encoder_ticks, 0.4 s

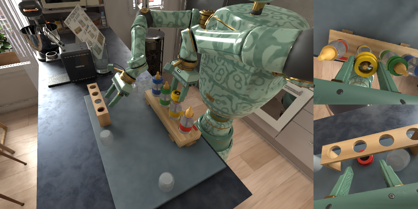R joints 100 33 -113 99 -158 68 -111, 624 -157 72, 70 0 -71, 0 -100 1, 58. L joints 124 19 -107 115 129 -87 117, 393 36 170, 13 0 -99, -1 -100 0, 48. Torso joints 348. Base. Camera 696 418 572, -35 -63 -69, -89 46 3
3189,2422,762,3172,252,2824,790,58,3460,2260,832,3357,3514,1061,3375,48,348,0,0,2048

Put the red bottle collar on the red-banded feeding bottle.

3152,2417,759,3156,209,2804,823,58,3457,2260,830,3361,3506,1065,3378,35,348,0,0,2048
